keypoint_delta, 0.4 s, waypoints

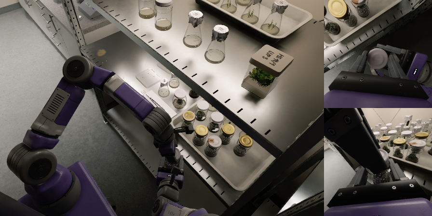R 47 825 378, 14 31 94, 99 0 -15, 60. L 49 784 381, 28 96 -1, -4 0 -100, 59. Camera 952, 0 79 61, 100 -1 0

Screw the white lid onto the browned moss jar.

R500499500510500499490500502 L502501510475501492517501465
